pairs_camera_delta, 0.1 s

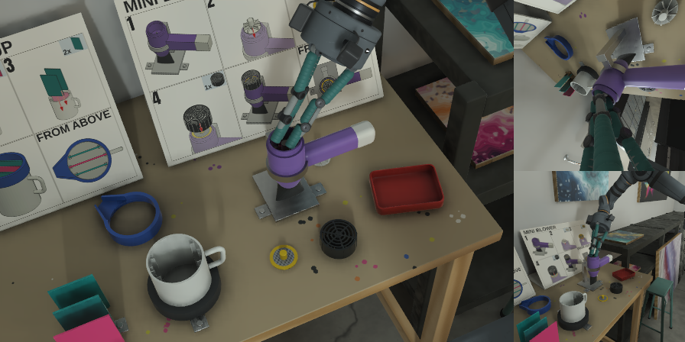R 41 -54 1011, -46 83 31, 59 3 80, 14. Camera 938, -9 -61 -79

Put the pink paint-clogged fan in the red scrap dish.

position x=+1 y=+5 z=+5 rotation rx=+0.1 ry=+0.1 rz=-0.1 grip=+1
